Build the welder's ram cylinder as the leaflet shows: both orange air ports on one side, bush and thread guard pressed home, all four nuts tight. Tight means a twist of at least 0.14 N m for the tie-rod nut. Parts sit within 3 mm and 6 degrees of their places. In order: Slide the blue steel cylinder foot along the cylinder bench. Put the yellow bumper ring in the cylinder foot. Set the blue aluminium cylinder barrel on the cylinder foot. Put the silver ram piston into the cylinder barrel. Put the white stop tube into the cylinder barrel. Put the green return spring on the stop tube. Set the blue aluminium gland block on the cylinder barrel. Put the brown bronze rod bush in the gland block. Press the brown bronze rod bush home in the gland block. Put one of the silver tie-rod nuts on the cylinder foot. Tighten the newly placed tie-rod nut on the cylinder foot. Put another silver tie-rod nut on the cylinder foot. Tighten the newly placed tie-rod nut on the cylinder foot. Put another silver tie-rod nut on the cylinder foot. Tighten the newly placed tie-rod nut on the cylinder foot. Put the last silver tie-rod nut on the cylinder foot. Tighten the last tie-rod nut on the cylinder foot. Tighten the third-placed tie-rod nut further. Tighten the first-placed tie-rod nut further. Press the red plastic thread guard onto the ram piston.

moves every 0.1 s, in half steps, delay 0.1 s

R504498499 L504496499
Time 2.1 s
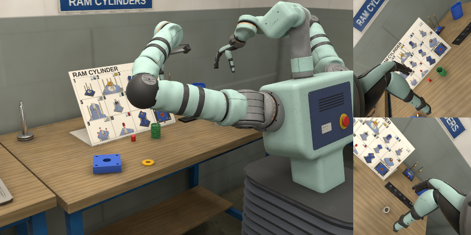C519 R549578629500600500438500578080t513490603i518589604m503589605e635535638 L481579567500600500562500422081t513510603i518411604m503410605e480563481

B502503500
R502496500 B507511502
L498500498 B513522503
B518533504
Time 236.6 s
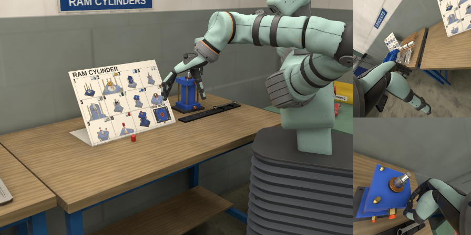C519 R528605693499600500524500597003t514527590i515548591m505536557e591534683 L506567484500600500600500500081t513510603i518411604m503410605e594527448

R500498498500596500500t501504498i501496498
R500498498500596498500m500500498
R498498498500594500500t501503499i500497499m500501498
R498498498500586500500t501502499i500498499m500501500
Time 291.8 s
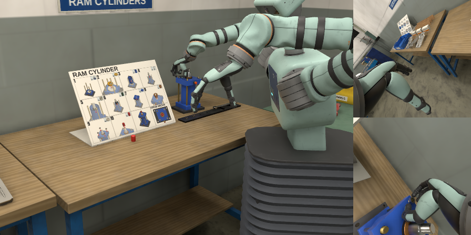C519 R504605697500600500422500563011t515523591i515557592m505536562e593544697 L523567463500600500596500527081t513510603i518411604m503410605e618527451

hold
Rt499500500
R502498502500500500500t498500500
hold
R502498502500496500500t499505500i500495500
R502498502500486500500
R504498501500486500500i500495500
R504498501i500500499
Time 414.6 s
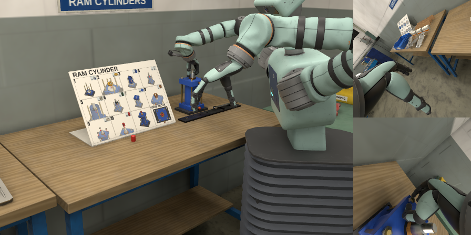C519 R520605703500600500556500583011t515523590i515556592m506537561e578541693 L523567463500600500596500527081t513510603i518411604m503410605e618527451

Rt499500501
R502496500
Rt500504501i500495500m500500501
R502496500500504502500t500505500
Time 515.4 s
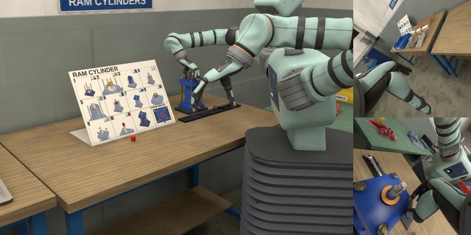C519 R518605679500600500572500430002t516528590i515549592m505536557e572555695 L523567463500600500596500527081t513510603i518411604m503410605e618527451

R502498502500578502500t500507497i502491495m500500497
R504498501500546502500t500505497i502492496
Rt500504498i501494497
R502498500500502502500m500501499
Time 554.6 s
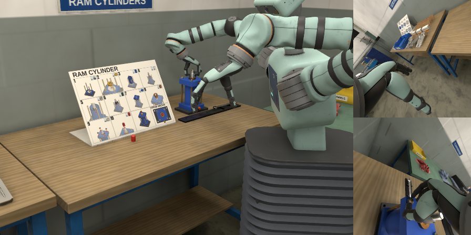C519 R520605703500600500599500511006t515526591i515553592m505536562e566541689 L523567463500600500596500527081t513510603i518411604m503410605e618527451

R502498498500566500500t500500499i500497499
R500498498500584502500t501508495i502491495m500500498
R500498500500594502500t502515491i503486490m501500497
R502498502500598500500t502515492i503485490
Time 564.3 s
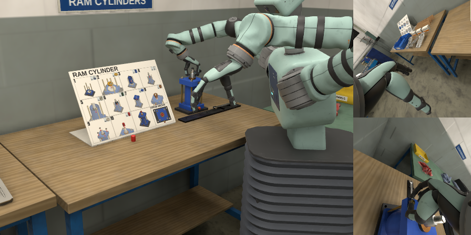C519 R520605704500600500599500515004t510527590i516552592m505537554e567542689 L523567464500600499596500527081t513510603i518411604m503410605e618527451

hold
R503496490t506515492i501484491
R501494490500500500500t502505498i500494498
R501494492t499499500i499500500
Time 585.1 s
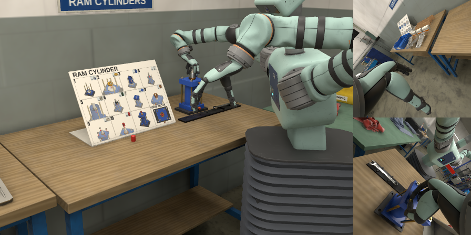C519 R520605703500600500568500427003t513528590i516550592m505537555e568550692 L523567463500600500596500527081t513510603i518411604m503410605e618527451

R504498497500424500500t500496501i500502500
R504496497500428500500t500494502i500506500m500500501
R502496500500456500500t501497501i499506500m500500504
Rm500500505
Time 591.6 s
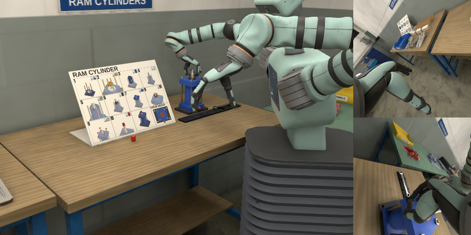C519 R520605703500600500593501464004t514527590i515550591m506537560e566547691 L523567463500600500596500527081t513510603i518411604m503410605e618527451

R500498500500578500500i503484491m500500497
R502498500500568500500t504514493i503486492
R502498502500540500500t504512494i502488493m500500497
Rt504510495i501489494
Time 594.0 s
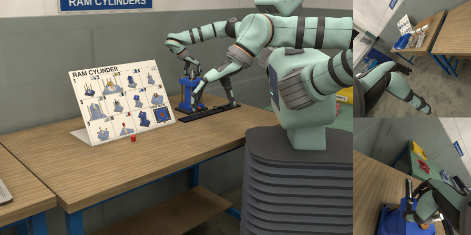C519 R521605703500600500597500523011t514523590i515556591m506536562e568542690 L523567463500600500596500527081t513510603i518411604m503410605e618527451

R502498500
hold
Rt501502500i500497500
Rt501504500i500495500
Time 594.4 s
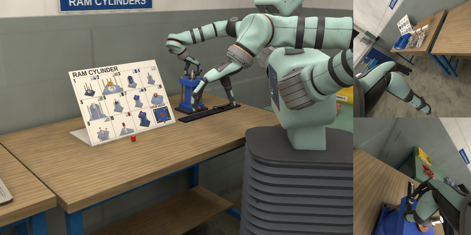C519 R520605703500600500597500526011t514523590i515556591m506536562e568542690 L523567463500600500596500527081t513510603i518411604m503410605e618527451

hold
Rt500503500i500496500
R502498500500506500500t500502500i500497500
R502498500500530500500t500498500i500499500
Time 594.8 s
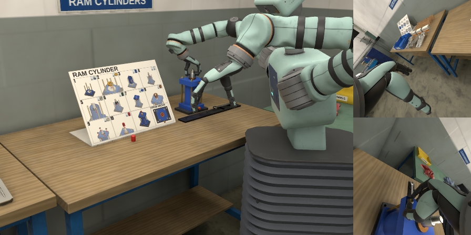C519 R521605703500600500597500525005t515526590i515551592m506536562e568542690 L523567463500600500596500527081t513510603i518411604m503410605e618527451

R502496500500558500500t501503498i501495497m500500499
R500496500500574500500t501511494i502489493m500500498
R500498500500582500500t502517491i503484489m500500497
R500498498500584502500t502515492i503485490
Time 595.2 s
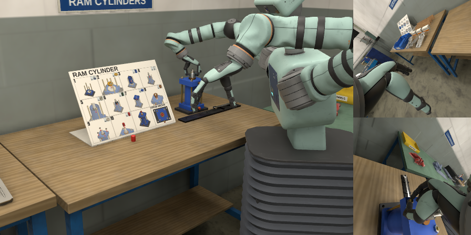C519 R520605703500600500598500480004t514527589i515550591m506536561e565546690 L523567463500600500596500527081t513510603i518411604m503410605e618527451

R502498500500584500500t503516492i503484490m500500497
R502500500500580500500t504515493i502485492
R502500502500568500500t505513494i502487493m500500497
R502498502500540500500t505511494i501489494
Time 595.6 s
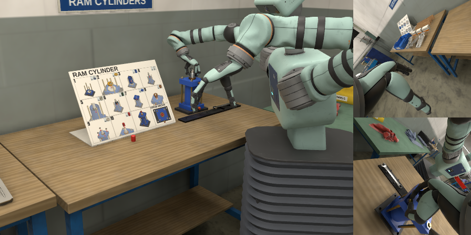C519 R520605702500600500568500427002t511527590i516548591m506537558e569551693 L523567463500600500596500527081t513510603i518411604m503410605e618527451

Rt505510496i501491495m500500497
Rt505508496i502492495
R502500502t504506497i500493496m500500498
Rt503504498i500495497
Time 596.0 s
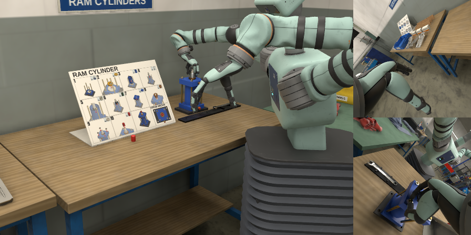C519 R520604703500600500559500419002t513528590i516549592m506537554e569551693 L523567463500600500596500527081t513510603i518411604m503410605e618527451

Rt501501499i500498499m500500501
R502500502500494502500t499500500i501500500
R502500502500466502500t499499500i500501500
R504500499500436500500t499497501i500502500
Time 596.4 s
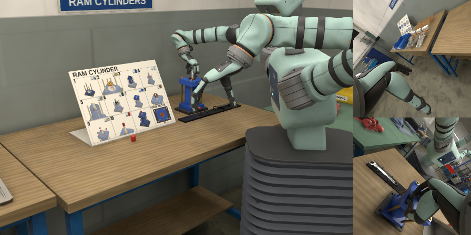C519 R520605703500600500568501427003t513527589i516550592m506537555e568551693 L523567463500600500596500527081t513510603i518411604m503410605e618527451

R502498498500424500500t500496501i500503500
R502496498500426500500t500494502i500506500m500500501
R504496499500454500500t501496501i499507500m500500504
Rt502499500i499505500m500500505
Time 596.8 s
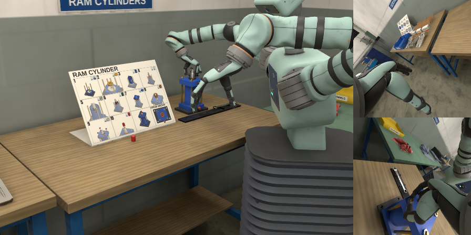C519 R520605703500600500594500467012t512521591i515555592m506536556e566547690 L523567463500600500596500527081t513510603i518411604m503410605e618527451

R502498500502498500500i499501500m500500505
hold
Rm500500502
hold
R502496500500496500500
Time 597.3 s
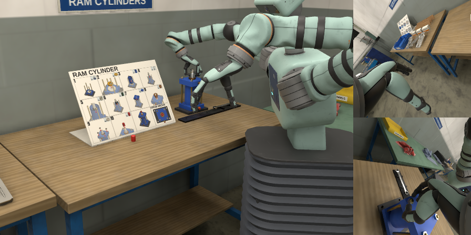C519 R520605703500600501595500468011t514522590i514556591m506536561e565547690 L523567463500600500596500527081t513510603i518411604m503410605e618527451

R504496499500470500500
R504498499500442500500
R502496500500430500500
R502496500500432500500
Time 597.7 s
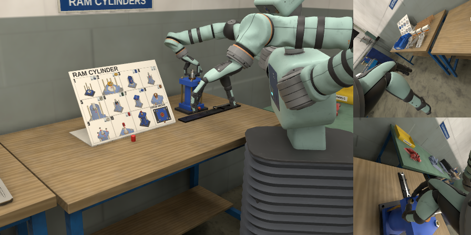C519 R520605703500600500600500497011t514522590i514556592m506536562e566544690 L523567463500600500596500527081t513510603i518411604m503410605e618527451

R502496498500458500500
R502498498500486500500
R502498500
hold
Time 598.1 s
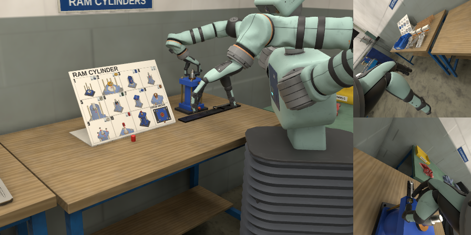C519 R520605703500600500597500523011t514522590i514556592m506536562e568543690 L523567463500600500596500527081t513510603i518411604m503410605e618527451

Rt500502500i500497500
Rt500504500i500495500
hold
R502496500500502500500t500504500i500495500
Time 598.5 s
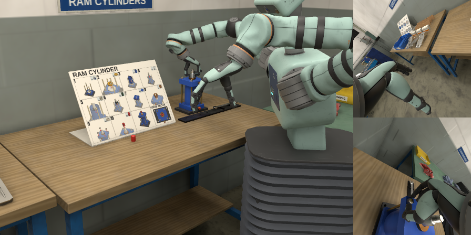C519 R520605703500600500597500523008t514524590i515553592m506536562e568543690 L523567463500600500596500527081t513510603i518411604m503410605e618527451

R502498500500506500500i500497500
R502498500500530500500
R502498500500556500500t501500499i501497498
R502498500500572500500t501508496i502490495m500500498
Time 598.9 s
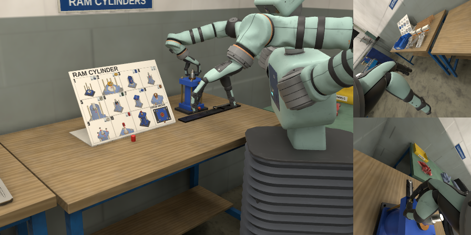C519 R520605703500600500600500507004t514527590i515550592m506536562e566544690 L523567463500600500596500527081t513510603i518411604m503410605e618527451

R502498500500580500500t502514492i503485490m500500497
R500498500500582500500
R500498500500582500500t504515493i503485492m500500497
R500498500500576502500t505513494i502486493m500500497
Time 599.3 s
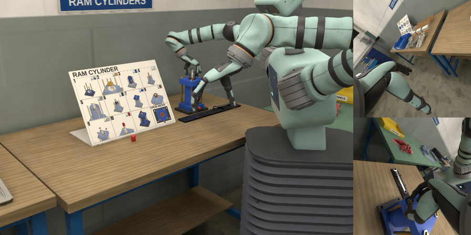C519 R520605703500600500586500448003t512527590i516549591m506536559e566549691 L523567463500600500596500527081t513510603i518411604m503410605e618527451

R502498502500566502500t505511495i502488494
R503498504500540500500t504509496i502490495m500500497
Rt504507497i502493496
Rt503505498i501494497m500500498
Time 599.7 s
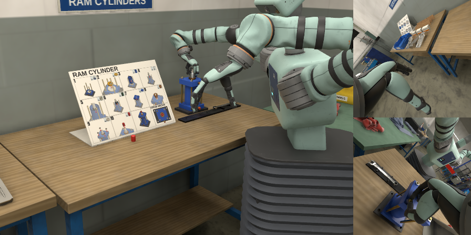C519 R520605703501600500559500419002t513527590i515549592m506536556e569551693 L523567463500600500596500527081t513510603i518411604m503410605e618527451

Rt503503498i501495497m500501498
Rt502502499i500497498
Rt500501500i500499500m500500501
R504500501500494502500t499500500i501500500
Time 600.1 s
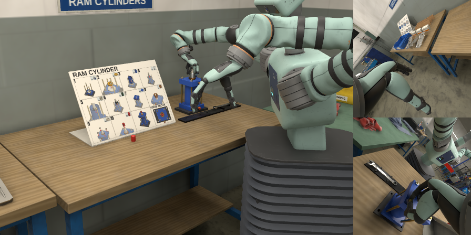C519 R520605703500600500559500419003t514527590i515549592m506537553e569551693 L523567463500600500596500527081t513510603i518411604m503410605e618527451

R504500501500466502500t499498500i500501500
R502500500500434500500i500502500
R502498498500422500500t500497501i500503500
R502498498500426500500t500494501i499507500m500500501
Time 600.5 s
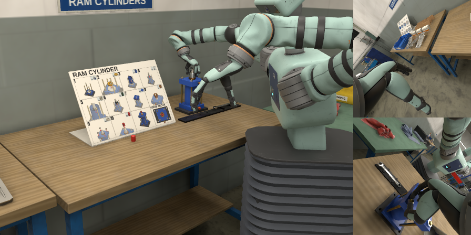C519 R520605703500600500582500442005t513526589i516551592m506537555e566549691 L523567463500600500596500527081t513510603i518411604m503410605e618527451

R502498500500454500500t501495501i499508500m500500504
R504496501500484500500t501498500m500500505
Ri499504499m500500505
R502498500t501501500i499501500m499500504
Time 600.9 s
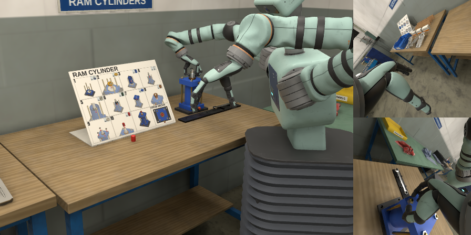C519 R520605703500600500595500468013t513521590i515558592m506537559e566547690 L523567463500600500596500527081t513510603i518411604m503410605e618527451

Ri500498500
hold
R502496498502494500500
R504498499502468500500i500498500
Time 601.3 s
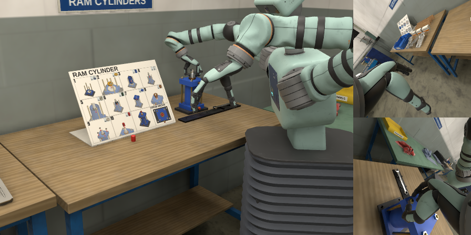C519 R520605703500600500595500468012t514522590i514557592m505536562e565547690 L523567463500600500596500527081t513510603i518411604m503410605e618527451

R504498499500438500500i500499500
R504496499500426500500
R502496500500428500500
R502496500500456500500
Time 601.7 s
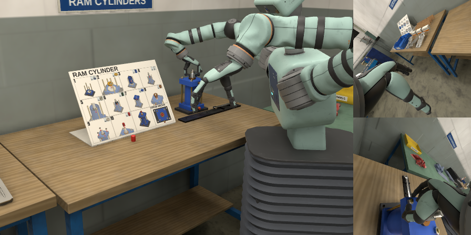C519 R521605703500600500599500513011t514522590i514556592m505536562e568543690 L523567463500600500596500527081t513510603i518411604m503410605e618527451

R502498500500486500500
R502498500
hold
Rt500502500i500497500
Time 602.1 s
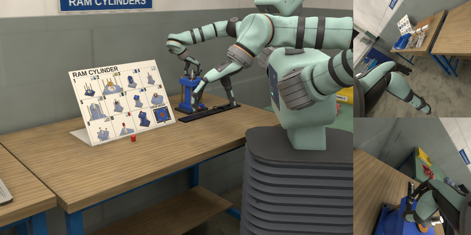C519 R521605703500600500596500526011t514522590i515556592m505536562e568543690 L523567463500600500596500527081t513510603i518411604m503410605e618527451

Rt500505500i500495500
hold
R502496500500502500500i500495500
R502498500500506500500i500497500
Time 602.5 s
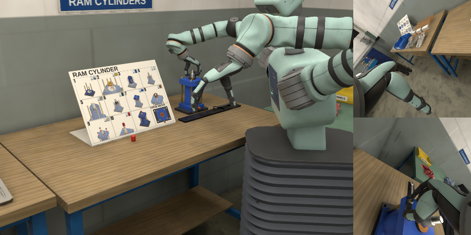C519 R521605703500600500597500526006t514526591i515552592m505536562e568543690 L523567463500600500596500527081t513510603i518411604m503410605e618527451

R502498500500530500500t501502498i501496497
R502498500500558500500t501508495i502491494m500500498
R502498500500574500500t502515491i503486490m500500497
R500498500500582502500t502514493i503487492
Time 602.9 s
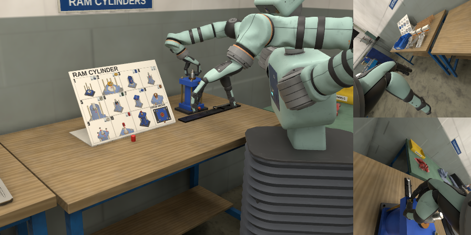C519 R520605703500600500600500495003t514527590i516550590m505536561e566545690 L523567463500600500596500527081t513510603i518411604m503410605e618527451

R500498500500586502500t503516492i502485492m501500497
R502498502500584500500
R503498504500578500500t505514493i503487493m500500497
R503498504500568500500t506512494i501489494
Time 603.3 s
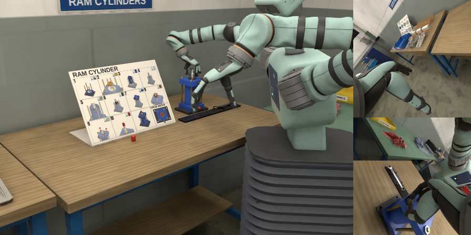C519 R520605702500600501578500437002t511527590i517548591m506536558e567550692 L523567463500600500596500527081t513510603i518411604m503410605e618527451

R503500504500542500500t506510495i501491495m500500497
Rt506508496i502493496
R504500503t505506497i501494497m500500498
Rt504505498i500495497m500501498
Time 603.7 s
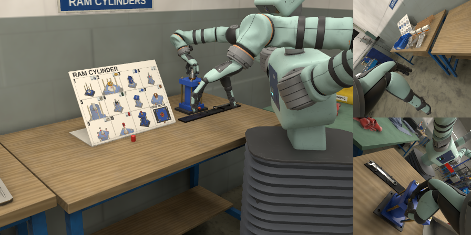C519 R520605702501600500559500419002t513528590i517549591m506536555e569551693 L523567463500600500596500527081t513510603i518411604m503410605e618527451

Rt503503499i500496498
Rt500501500i500498500m500500501
R504500503500492502500t499500500i501500500
R504500501500464502500t499499500i500501500
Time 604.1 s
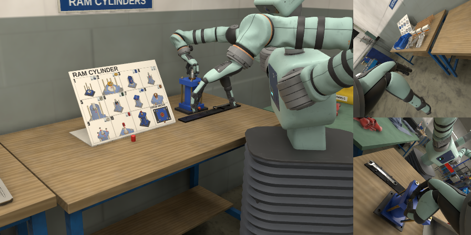C519 R520604703500600500560500420003t513527590i516549592m505537554e570551693 L523567463500600500596500527081t513510603i518411604m503410605e618527451

R504500499500436500500t500497500i501502499
R502500500500424500500i500503500
R502498498500426500500t500494502i500506500m500500501
R502496498500454500500t501497500i499506500m500500504
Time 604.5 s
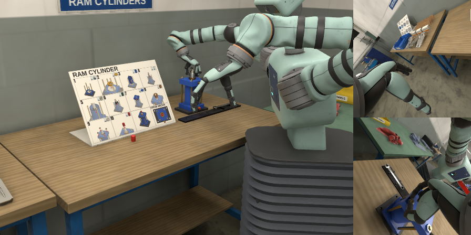C519 R520605703500600500589500455007t513525590i517551591m505537555e566547691 L523567463500600500596500527081t513510603i518411604m503410605e618527451

R504496497500484500500t501499500i499505500m500500505
Ri498502500m500500505
Rm500500504
hold
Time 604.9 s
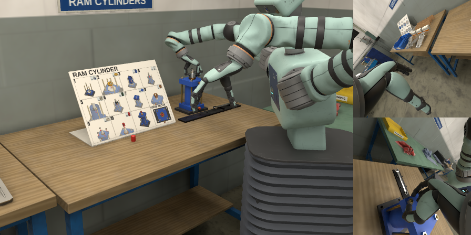C519 R521605703500600500595500468011t514523590i515557591m505536560e566547691 L523567463500600500596500527081t513510603i518411604m503410605e618527451

hold
R500496498500494500500
R502496498500468500500i500499500
R504498499500438500500
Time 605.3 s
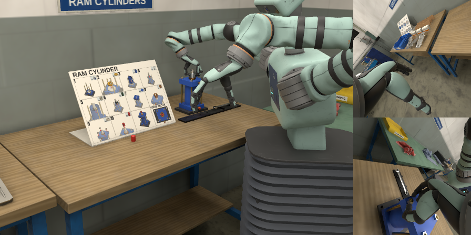C519 R520605703500600500596500473011t514523590i514557591m505536562e566546690 L523567463500600500596500527081t513510603i518411604m503410605e618527451

R504498499500426500500
R504496499502428500500
R502496500502456500500
R502496500500486500500
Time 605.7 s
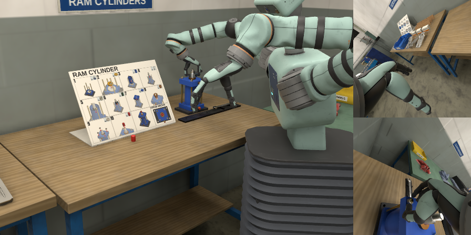C519 R521605703500600500597500524011t514523590i514556591m505536562e568543690 L523567463500600500596500527081t513510603i518411604m503410605e618527451

R502498500
hold
Rt501502500i500497500
Rt501504500i501495500
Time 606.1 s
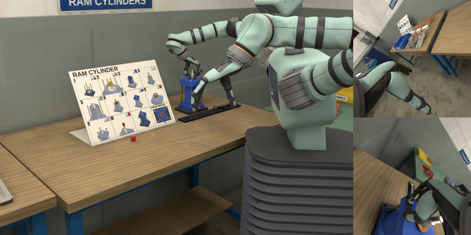C519 R521605703500600500596500526011t514523590i514556591m505536562e568543690 L523567463500600500596500527081t513510603i518411604m503410605e618527451

hold
R502496500500502500500t500503500i500496500
R502496500500506500500i500497500
R502498500500530500500t500500499i500498499
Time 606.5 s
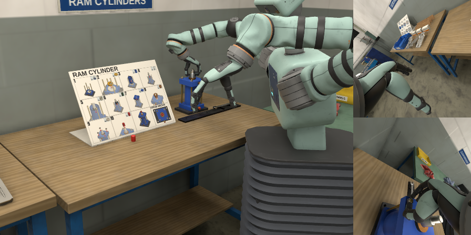C519 R521605703500600500597500525005t515526590i515551592m505536562e568543690 L523567463500600500596500527081t513510603i518411604m503410605e618527451

R502498500500558500500t501506497i502493496m500500499
R500498500500574500500t502513493i503487492m500500497
R500498500500582502500t502516492i503486491
R500498500500584502500t503515492m500500497
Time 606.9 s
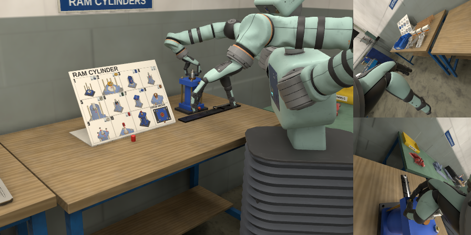C519 R520605703500600500598500480003t513527590i515550591m505537560e565546690 L523567463500600500596500527081t513510603i518411604m503410605e618527451

R502498500500584500500m500500497
R502498502500580500500t505514493i503487493
R504498503500568500500t504512494i502489495m500500497
R505498505500540500500t505510495i502491496
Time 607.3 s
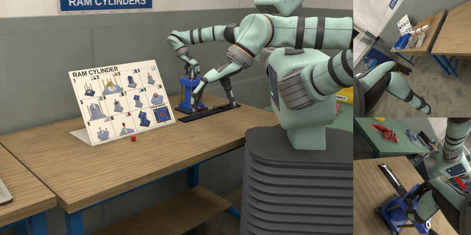C519 R520605702500600501569500427002t512527590i515548591m506537557e569551693 L523567463500600500596500527081t513510603i518411604m503410605e618527451

Rt505509496i501493497m500500498
R504500503500502502500t505507497i500494497m500500498
Rt504505498i500495498
R504502503t504504498i501496498m500501498
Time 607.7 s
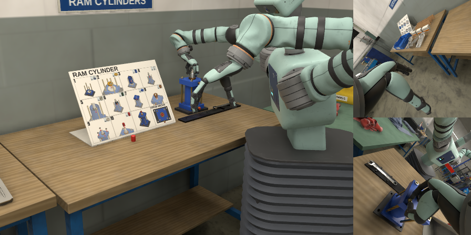C519 R520604702500600500560500420002t513527590i515548592m506537554e570551693 L523567463500600500596500527081t513510603i518411604m503410605e618527451

R504502503500500500500t503503499i501498499m500501499
Rt500501500i500499500m500500501
R506502503500494500500t499500500i499500500
R506502501500464500500t499498500i499501500
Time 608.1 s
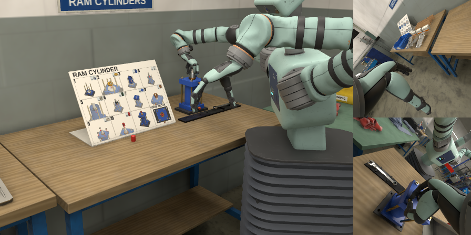C519 R520604703500600500560500420003t513527590i516549592m506537554e570551693 L523567463500600500596500527081t513510603i518411604m503410605e618527451

R504500499500434500500t500497501i500502500
R502498498500422500500t500497501i500503500
R502498498500426500500t500495501i499507500m500500501
R502498498500454500500i499507499m500499504
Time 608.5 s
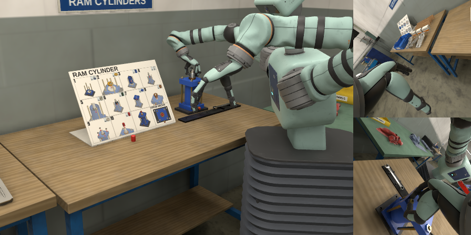C519 R520605703500600500590500456007t513524590i515551592m506537554e566547691 L523567463500600500596500527081t513510603i518411604m503410605e618527451

R504496499500484500500t501499500i499507499m500500505
Ri499504500m500500505
Rt502501500i500500501m500500504
R502498500500494500500i500498501
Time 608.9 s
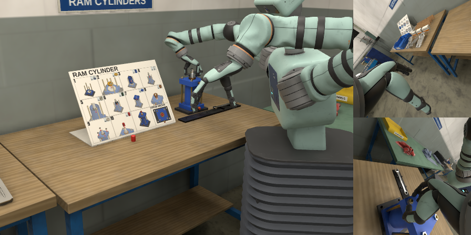C519 R521605703500600500595500468013t513522590i514559591m506536560e566547690 L523567463500600500596500527081t513510603i518411604m503410605e618527451

R502498498500468500500m500500502
R502496498502438500500
R502496500500424500500i500499500
R502498500500428500500
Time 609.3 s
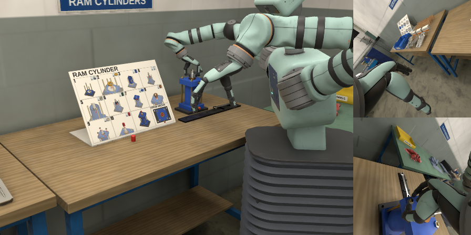C519 R520605703500600500600500500011t514522590i514556592m505536562e567544690 L523567463500600500596500527081t513510603i518411604m503410605e618527451

R502498500500458500500
R502496500500486500500
hold
R502498500
